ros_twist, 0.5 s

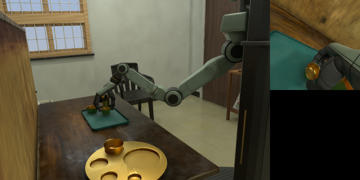R 436 633 765, 0 0 -100, 23 97 0, 51, tips 19 19 149, 31 90 150, 8 89 150, -13 49 73. Base. Camera -744 913 1185, 90 -36 -25, -39 -92 -5

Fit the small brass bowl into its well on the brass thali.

twist: {linear: {x: -0.076, y: 0.050, z: 0.059}, angular: {x: 0.00, y: 0.00, z: 0.08}}
gripper: {position: 0.037}
thumb: {thumb_x: 0.000, thumb_y: 0.000, thumb_z: 0.000}
index: {index_x: 0.001, index_y: -0.001, index_z: 0.002}
middle: {middle_x: 0.000, middle_y: 0.000, middle_z: 0.000}
ring: {ring_x: 0.000, ring_y: 0.004, ring_z: -0.011}
cmd_vel: {linear: {x: 0.000, y: 0.000}, angular: {z: 0.000}}
